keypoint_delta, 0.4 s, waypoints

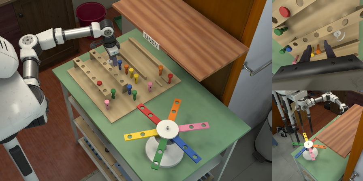R -110 1281 1252, 10 100 0, -42 4 91, 43. Camera 1411, 1 77 63, 100 -1 0

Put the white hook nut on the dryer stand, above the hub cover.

R482526587480504501473500497
